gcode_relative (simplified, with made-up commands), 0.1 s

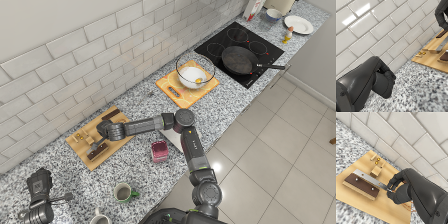R 557 -373 80, 0 0 -100, 90 -44 0, 7, tips 15 36 124, 24 58 125, 6 57 125, -10 40 59, -21 40 54. L 700 -114 101, 34 -37 -86, -59 63 -50, 0, tips 21 -44 80, 17 -47 124, 6 -44 75, -10 -40 66, -22 -38 60. Base. Camera 211 -42 1046, 8 -52 -85, -95 -30 10

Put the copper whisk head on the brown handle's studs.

T1 G91 G1 X-3.5 Y2.6 Z-3.0 A0.0 B0.0 C0.0 S0.0
T1 M100 (ring) 0.8 0.9 -0.6
T1 M100 (little) -0.4 1.1 -1.0
